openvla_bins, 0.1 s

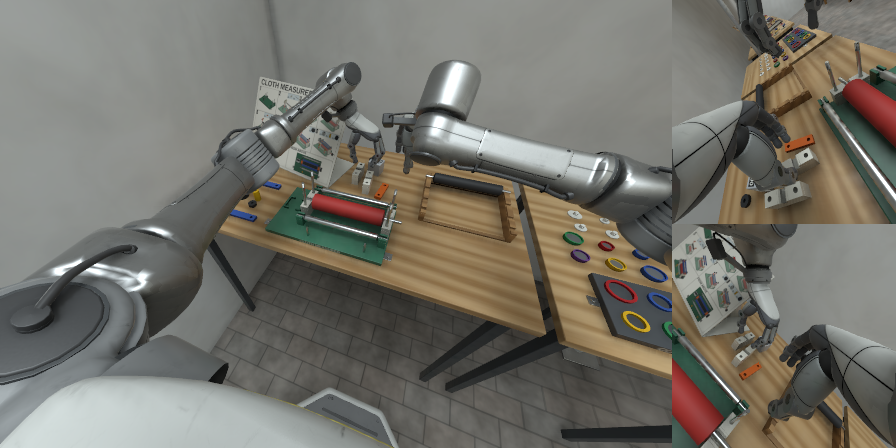R 172 -169 590, 3 58 82, 7 -81 58, 64, tips 12 11 134, 25 91 136, 7 91 136, -11 92 131. L 92 -207 760, 0 69 73, -97 -17 16, 40, tips 14 -23 134, 25 -79 135, 6 -79 135, -12 -79 131. Base. Camera 538, 0 -68 -73

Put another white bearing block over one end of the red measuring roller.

148 127 129 125 124 124 157 128 128 128 128 128 128 128 128 128 128 128 128 132 133 132 129 129 130 99 128 128 128 128 128 128 128 128 128 128 128 128 128 128 128
